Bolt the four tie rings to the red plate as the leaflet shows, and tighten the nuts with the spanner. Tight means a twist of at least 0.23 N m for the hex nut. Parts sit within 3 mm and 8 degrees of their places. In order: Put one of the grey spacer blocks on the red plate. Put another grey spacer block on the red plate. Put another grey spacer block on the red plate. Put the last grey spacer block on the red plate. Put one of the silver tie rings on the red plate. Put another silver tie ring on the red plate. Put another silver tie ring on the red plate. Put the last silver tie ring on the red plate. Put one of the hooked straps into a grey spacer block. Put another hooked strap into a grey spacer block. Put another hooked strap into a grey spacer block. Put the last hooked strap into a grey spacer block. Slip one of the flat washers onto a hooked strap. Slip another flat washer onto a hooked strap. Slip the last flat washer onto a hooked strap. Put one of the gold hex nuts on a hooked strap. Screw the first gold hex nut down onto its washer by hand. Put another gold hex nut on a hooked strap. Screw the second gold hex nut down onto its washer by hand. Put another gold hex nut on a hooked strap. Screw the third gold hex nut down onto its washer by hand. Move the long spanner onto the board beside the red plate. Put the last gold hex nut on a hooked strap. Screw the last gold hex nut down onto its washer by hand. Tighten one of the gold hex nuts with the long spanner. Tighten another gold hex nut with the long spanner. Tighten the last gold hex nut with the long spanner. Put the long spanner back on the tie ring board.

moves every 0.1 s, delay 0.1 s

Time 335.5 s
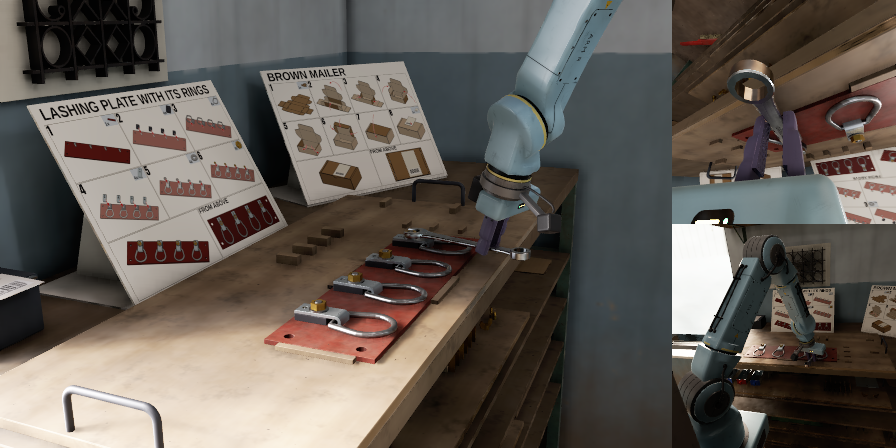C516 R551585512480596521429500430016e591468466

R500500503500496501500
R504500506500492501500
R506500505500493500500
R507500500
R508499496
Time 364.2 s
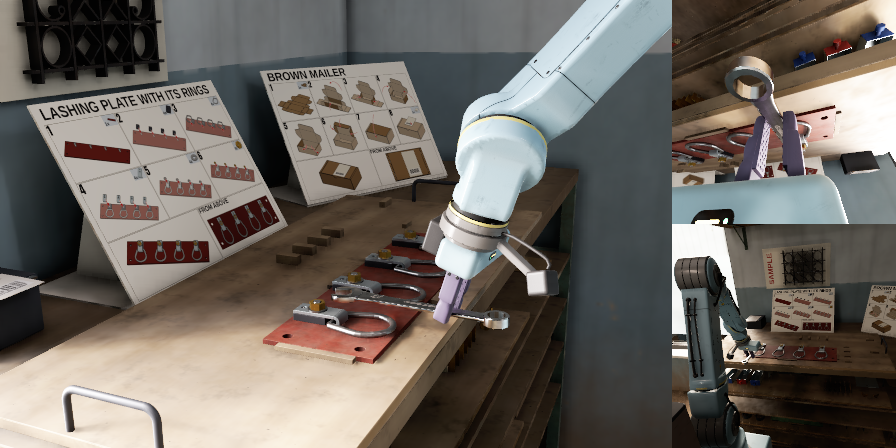C516 R525579442475596516445500416016e597475421

R500474499e503478499
R501476500e501479500
R500479501e499479500
R500479500e499479500
R500479500e500479500
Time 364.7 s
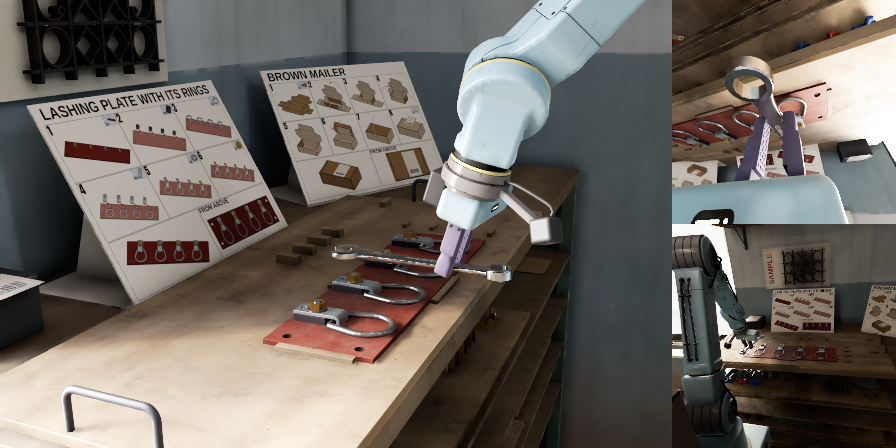C516 R525566441475596516445500416016e598463421

R500479500e500479500
R500479500e499479500
R500480500e498479500
R500483500e496480501
R500490500e496487501
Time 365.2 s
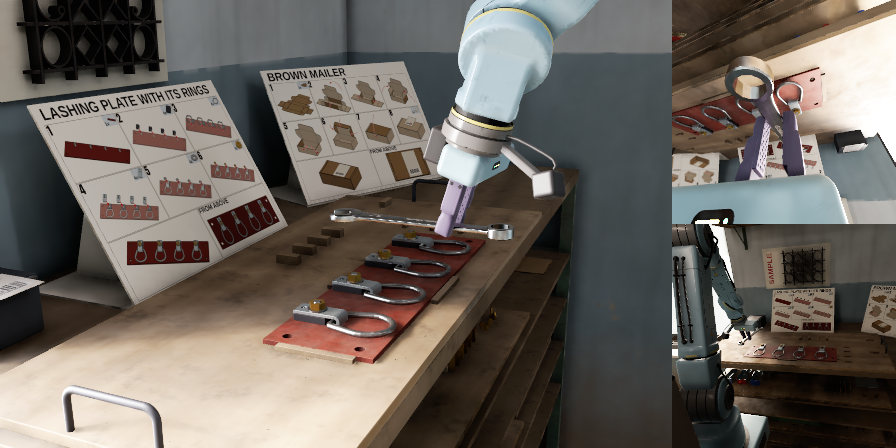C516 R525555441475596516445500416016e597452421

hold
hold
hold
hold
hold
R502501510
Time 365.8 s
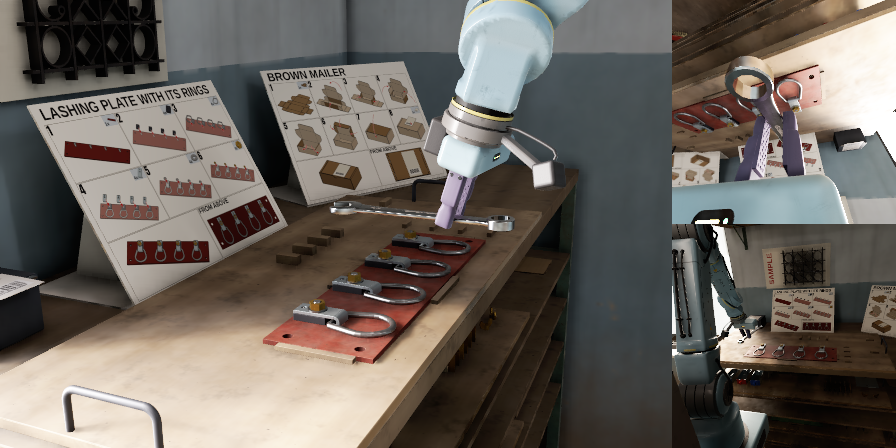C516 R525555441475596516445500416016e597451421

R503503522
R505506537500500500500
R506508549
R508509557
R508509559
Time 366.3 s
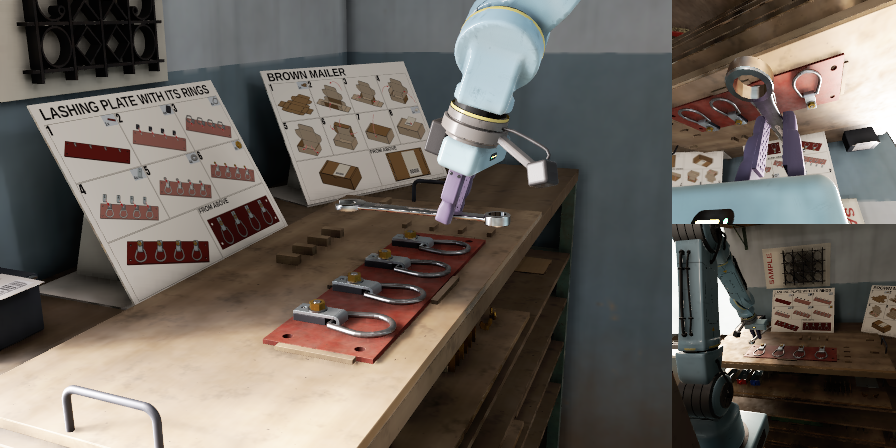C516 R528558459475596515446500416016e595453431

R508509560501499500500
R508509561
R508509559
R508509559
R507509559
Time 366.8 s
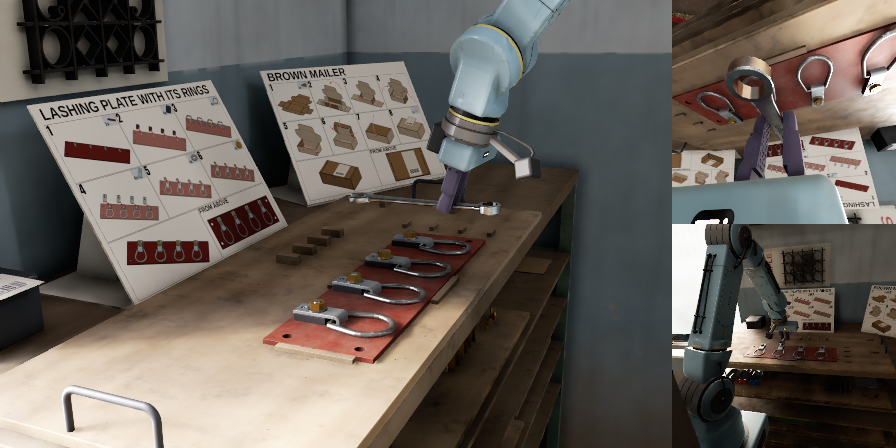C516 R533563492476596516447500415016e593459451

R507509560500500501500
R508509559
R508510560
R508510559501499500500
R508510559
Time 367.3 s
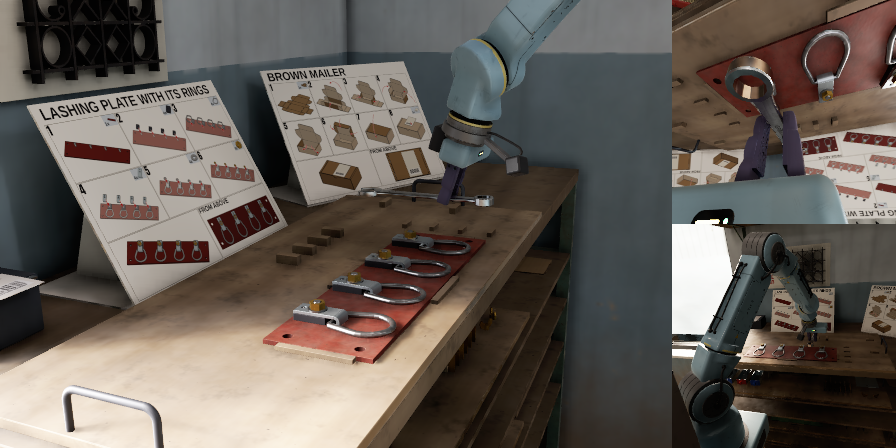C516 R538568524475596515447500415016e595471472

R508509560
R507509560
R507509559
R507510558
R507509556
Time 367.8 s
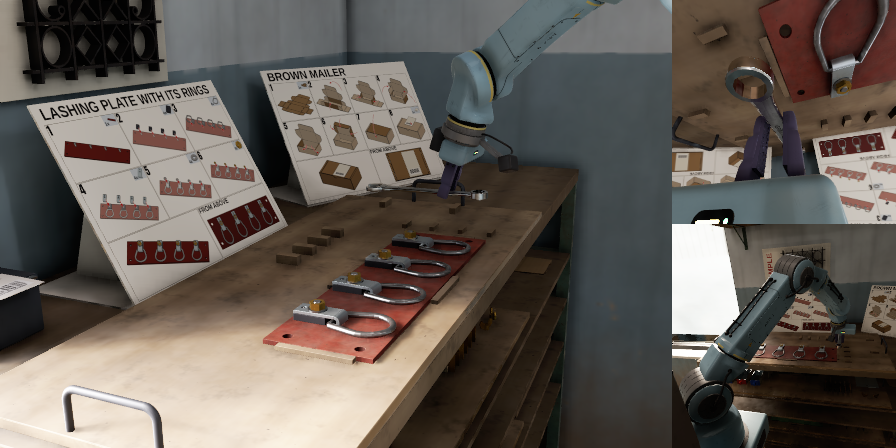C516 R543573556475596515448500415016e597489491

R506508553500499500500
R505508545
R504509536
R503507530
R503507529
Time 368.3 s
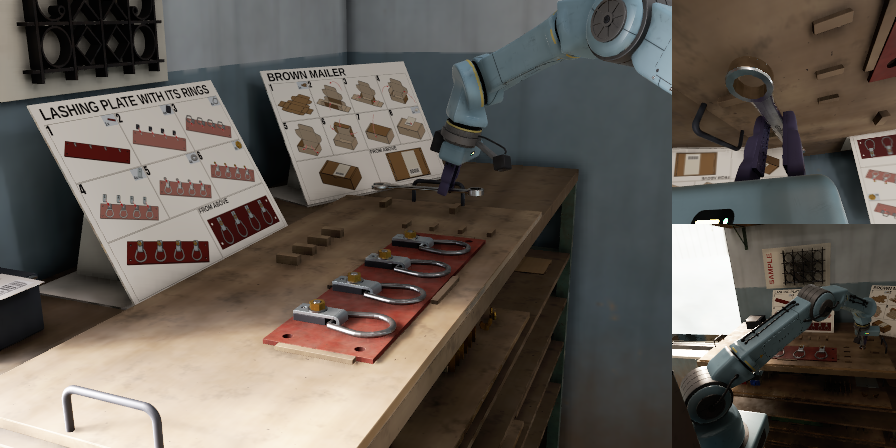C516 R546578581475596515449500414016e595512503

R503514524
R502520518
R500518510501500501500
R499512503
R500504501
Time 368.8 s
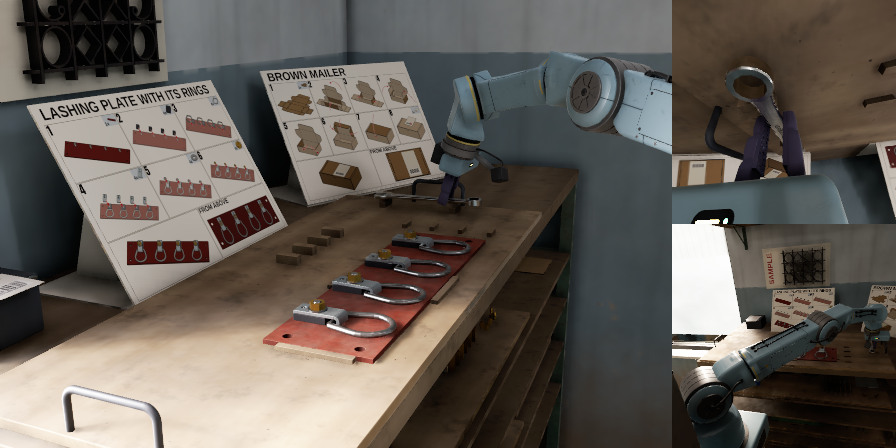C516 R548586590474595515449500414016e593530508

hold
hold
R500500499
hold
hold
